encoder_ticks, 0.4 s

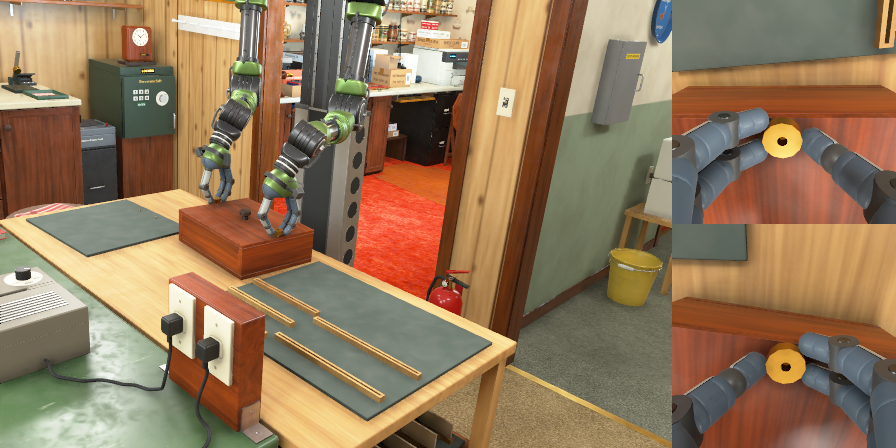R joints -37 11 83 -26 -63 -138, 513 49 113, -1 0 -100, -100 0 1, 21, tips 0 -20 146, 12 18 147, -12 18 147. L joints 17 12 82 26 -63 138, 583 328 114, -1 0 -100, 94 -34 -1, 20, tips 0 19 146, 12 -19 147, -12 -18 147. Torso joints 833. Base. Camera 1782 1246 675, -80 -50 -34, -55 83 9
1630,2171,2991,1757,1334,480,21,0,-20,146,12,18,147,-12,18,147,2238,2181,2980,2339,1334,3616,20,0,19,146,12,-19,147,-12,-18,147,833,0,0,2048

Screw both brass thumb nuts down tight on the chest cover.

1615,2189,2965,1681,1270,639,4,0,-12,143,12,13,145,-12,14,145,2253,2199,2952,2419,1266,3453,3,0,12,144,12,-13,145,-12,-12,145,833,0,0,2048
